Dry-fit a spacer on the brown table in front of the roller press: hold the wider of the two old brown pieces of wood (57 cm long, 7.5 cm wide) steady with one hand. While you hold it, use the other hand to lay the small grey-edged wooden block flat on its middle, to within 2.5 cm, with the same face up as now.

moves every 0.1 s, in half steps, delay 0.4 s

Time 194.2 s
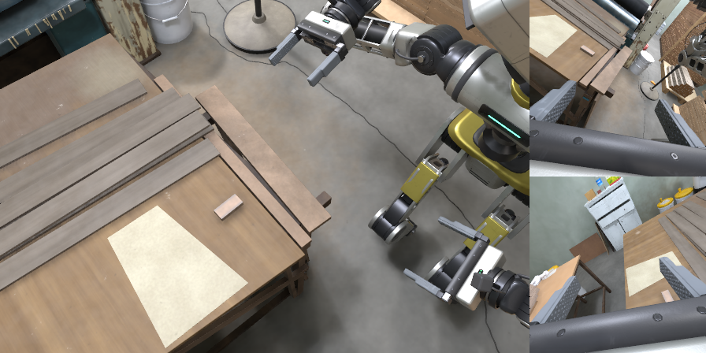C561 R503671407431523431438530572110e532716486 L566711332433536565558472576110e661734294

hold
R492508496502500499500 L496508505499500498500
R483518489505500497500 L489520509495498496500
R469536482509498496500 L479536519493494493500
R455556475514496493500 L468550531489492490496
R448572472518496491500 L460558541488490489500
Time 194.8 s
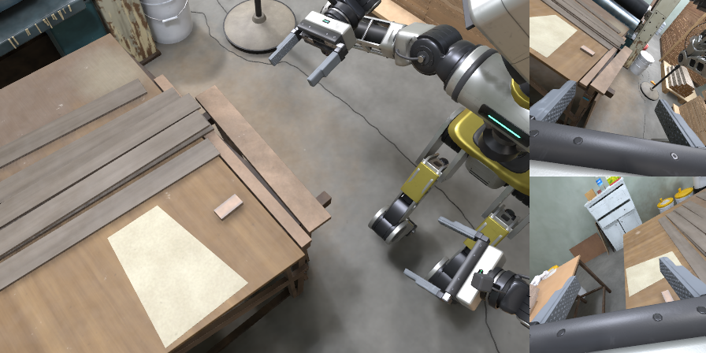C561 R503671407431523431438530572110e532716486 L566711332433536565558472576110e661734294

R449580474518498491492 L456560546487490487486
R452586474518498491500 L452558548487490487500
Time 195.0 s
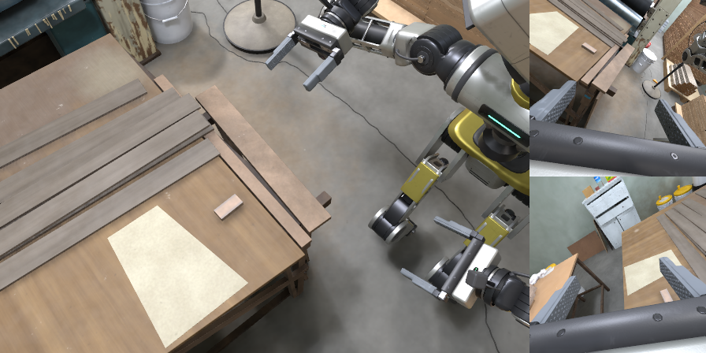C561 R500673405432526432438529573110e532716486 L564714333433539563557472578110e661734294

R455590475518496491495 L451554549486490485486
R459590477519496490500 L450550552484490487500
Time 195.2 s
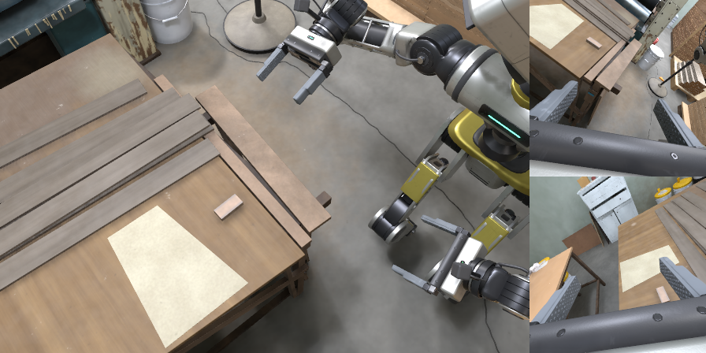C561 R495681402434533432438526574110e532717487 L560720337432544559553474580106e658735295

R460590479519496490494 L450546555485490488486
R461590480518496491500e490476499 L449544553487490487500
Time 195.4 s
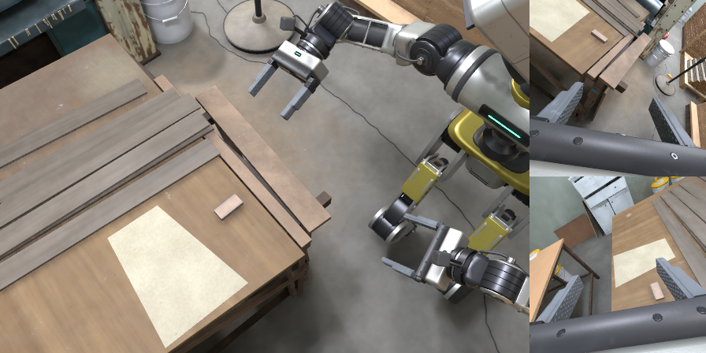C561 R489690399436539434438523575102e533717487 L555727342433550554549475584092e653736296

R462592482518496491494e486482493 L449542553486490485485
R464592481518496491500e481502479 L450542555486490485500
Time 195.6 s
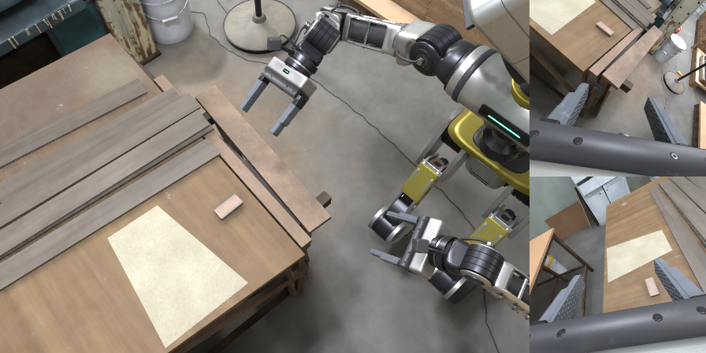C561 R484700396438546436438520575097e533716488 L549733348434557549544477587078e646737297

R466592481518498491494e480530463 L447540554485490488486
R466594481518498491500e482546454 L447542554485490488500
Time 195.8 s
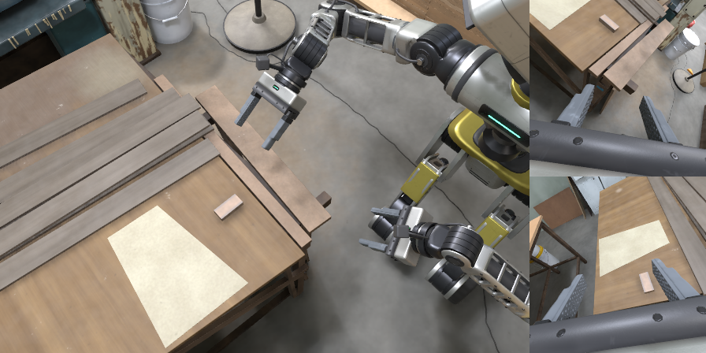C561 R480710394441554439437517576091e533713489 L543738354435562543540480589064e638738300

R467594483518496491494e485548452 L449544553487490487486
R470594484519496490500 L449546550487490487500
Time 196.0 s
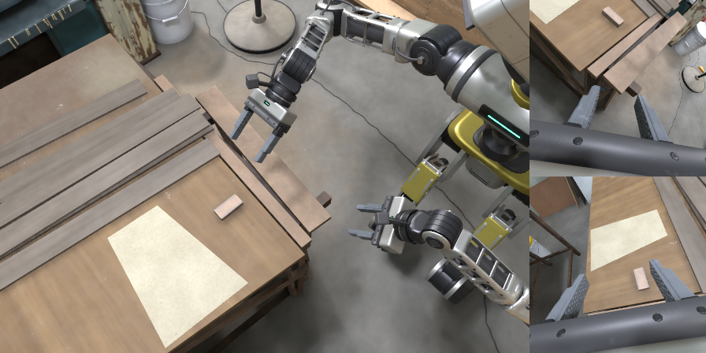C561 R476720392444560443437514576085e531711488 L537743360437568537536483592049e629738305

R472594483521496491500 L450548547486490485495
R475592483519496492500 L454556542487490487500
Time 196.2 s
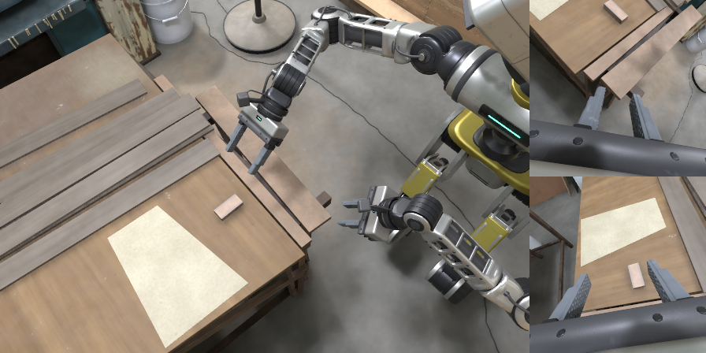C561 R472731390447566447437511577079e529714484 L531747366439573531531487594035e621737310

R477590487516498492500 L460562534487490487500e459480554
R481574489514498493500 L471556521489492490500e465472535
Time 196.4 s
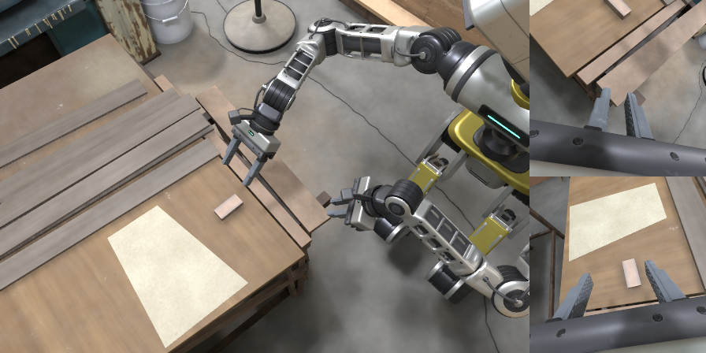C561 R468741388450571451436508576073e527720479 L525752372442578525527490596021e613737316

R487552492511498495497 L482542509491494494500e477474515
R495528496 L493526500e488484503
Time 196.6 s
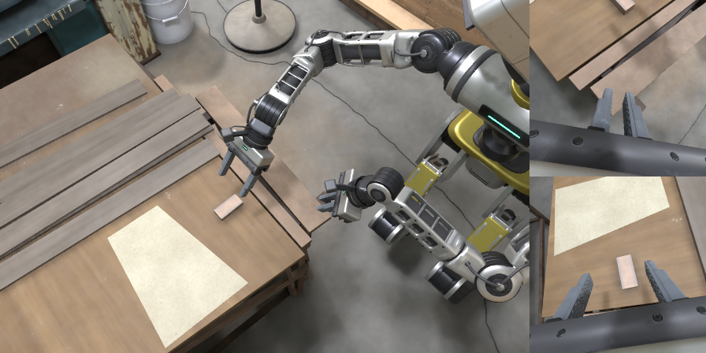C561 R466749386453576455435505576073e526724473 L521757376445581520524493597016e606735323

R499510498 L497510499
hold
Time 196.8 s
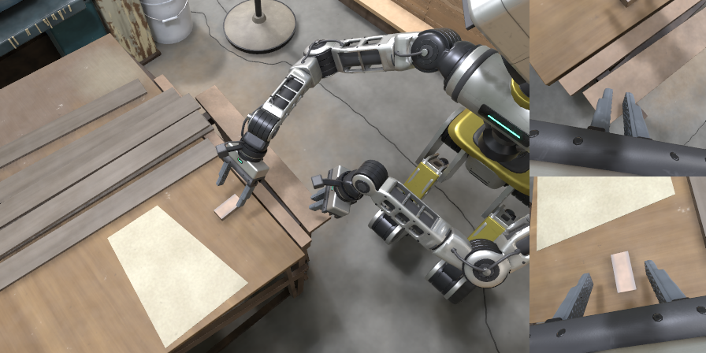C561 R463762384457581460434502575073e525728468 L516765380449585512519498598016e601733330

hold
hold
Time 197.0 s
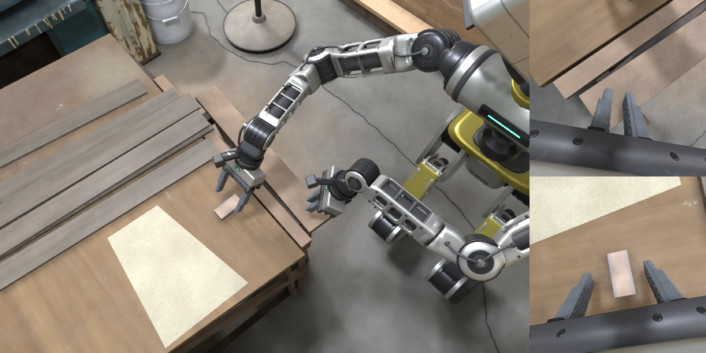C561 R462767384458583463433500574070e525729464 L514769381450586508517500599016e598730332

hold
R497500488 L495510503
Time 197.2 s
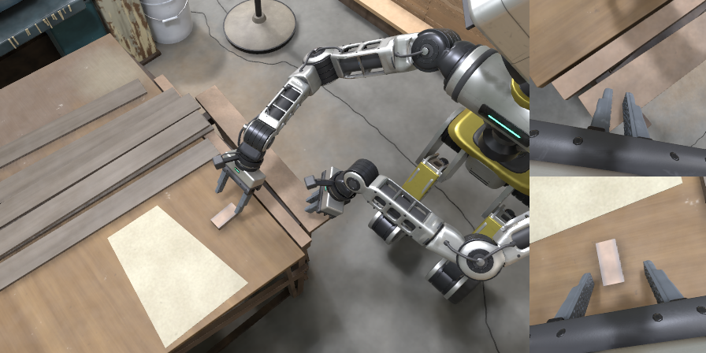C561 R462767384458583463433500575070e525730464 L514770381450586508517500599016e598729332

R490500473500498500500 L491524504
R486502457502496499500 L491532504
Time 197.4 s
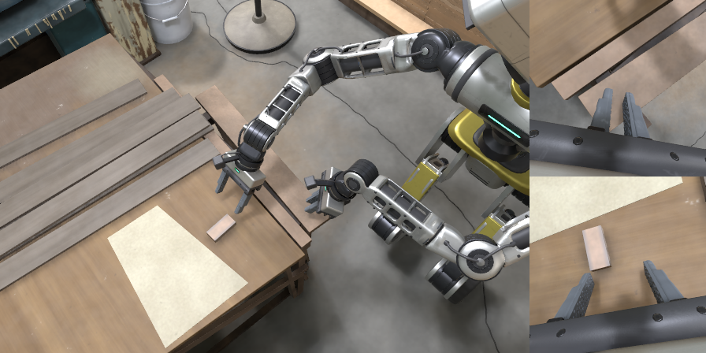C561 R462767384458583463433500575070e525730464 L514770381450586508517500599016e598729332

R482502447500496500500 L492532503
R484510446500496500500 L497522502
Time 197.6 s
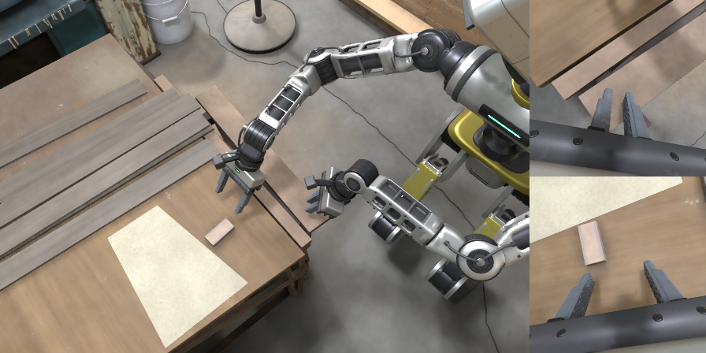C561 R462767383458583463433500575070e525730464 L514770381450586509517500599016e598729332

R484520453500496500500 L500512500
R489528469 L500508500
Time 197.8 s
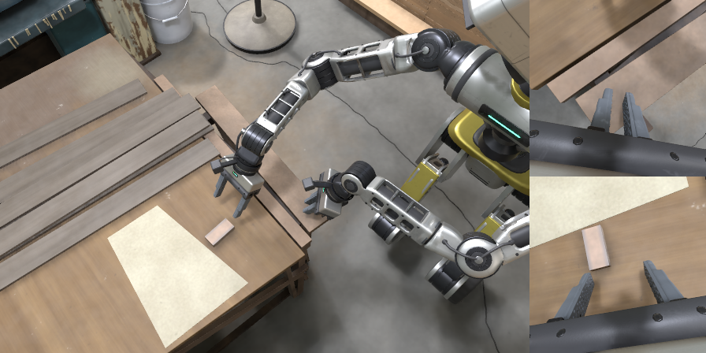C561 R460767380458583463433500574070e524731461 L513773381450586508517500599016e598729333

R496534486500498500500
R499526496
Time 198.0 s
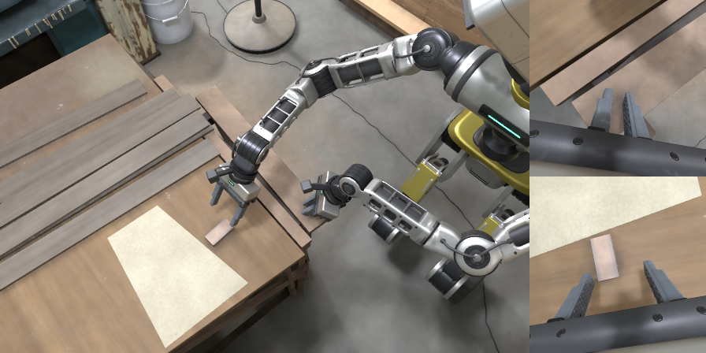C561 R458768373459583462431500573070e523731454 L512776382450586509517500599016e598730335

R500516500
R498508501
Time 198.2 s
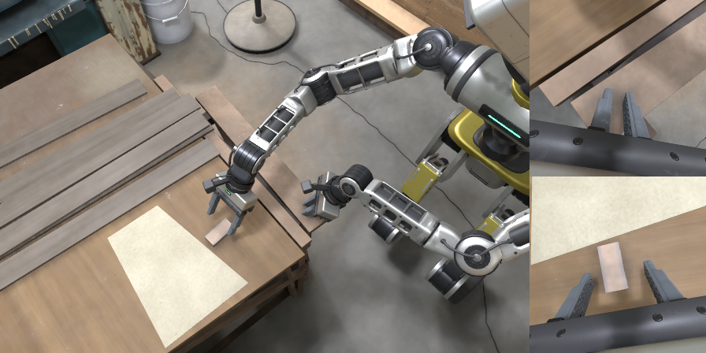C561 R457770369460583462431500572070e522732448 L512776382450586509517500598016e598731335

hold
hold
